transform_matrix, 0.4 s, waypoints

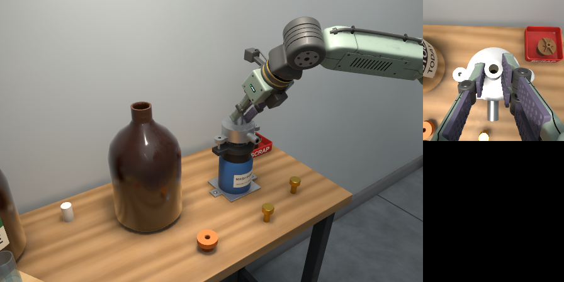R 739 169 216, 57 18 -80, 31 -95 0, 21. Base. Camera 50 493 584, 81 -30 -51, -33 -94 3
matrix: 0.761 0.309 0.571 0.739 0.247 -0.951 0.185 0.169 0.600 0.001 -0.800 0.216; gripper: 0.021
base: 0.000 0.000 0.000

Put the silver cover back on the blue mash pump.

matrix: 0.759 0.309 0.573 0.738 0.247 -0.951 0.186 0.169 0.602 0.000 -0.799 0.199; gripper: 0.000
